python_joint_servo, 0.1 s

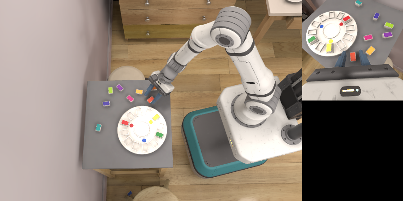R joints 40 29 135 94 36 26, 472 -169 843, 58 29 -76, 43 -90 -1, 40. Torso joints 455. Base. Camera 570 260 2072, -7 -32 -95, -97 24 0
arm.servo_j([0.691, 0.504, 2.355, 1.646, 0.636, 0.450])
arm.gripper.move(0.040)
torso.move(0.455)
base.move(0.000, 0.000, 0.000)

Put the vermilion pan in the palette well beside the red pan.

arm.servo_j([0.691, 0.507, 2.355, 1.652, 0.635, 0.442])
